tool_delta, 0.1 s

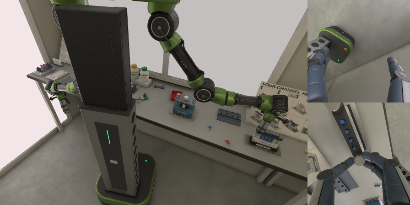R 652 689 645, -1 100 0, -68 -1 -73, 16, tips 0 -17 144, 12 15 146, -12 16 146. L -684 898 1029, 23 97 -8, -30 15 94, 126, tips 0 75 145, 12 -74 147, -12 -74 147. Base. Camera 1663, 2 63 78, 100 -4 0

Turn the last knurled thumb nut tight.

R500500500500500567485t500514495i500490496m500488496 L500500500500500500500 B500500500
